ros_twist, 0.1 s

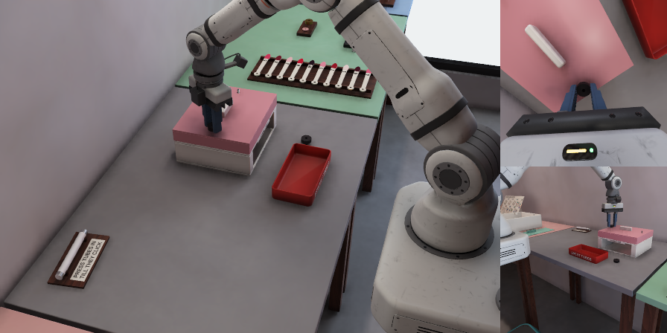R 632 -205 127, -1 0 -100, -85 53 0, 25. Base. Camera 119 924 992, 27 -73 -63, -94 -33 -2

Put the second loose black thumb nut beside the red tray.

twist: {linear: {x: 0.000, y: 0.001, z: 0.005}, angular: {x: -0.01, y: 0.04, z: 2.20}}
gripper: {position: 0.000}
cmd_vel: {linear: {x: 0.000, y: 0.000}, angular: {z: 0.00}}
